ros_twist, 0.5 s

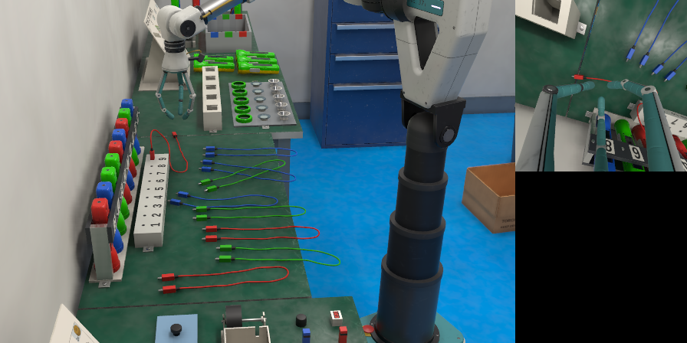R 401 -671 103, 0 0 -100, 53 85 0, 30, tips 0 -22 200, 18 11 200, -18 11 200. Base. Camera 1041 1111 863, -41 -79 -45, -89 46 0

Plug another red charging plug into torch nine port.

twist: {linear: {x: -0.016, y: -0.076, z: -0.018}, angular: {x: -0.01, y: 0.00, z: -1.48}}
gripper: {position: 0.030}
thumb: {thumb_x: 0.000, thumb_y: 0.000, thumb_z: 0.000}
index: {index_x: 0.000, index_y: 0.000, index_z: 0.000}
middle: {middle_x: 0.000, middle_y: 0.000, middle_z: 0.000}
cmd_vel: {linear: {x: 0.000, y: 0.000}, angular: {z: 0.000}}
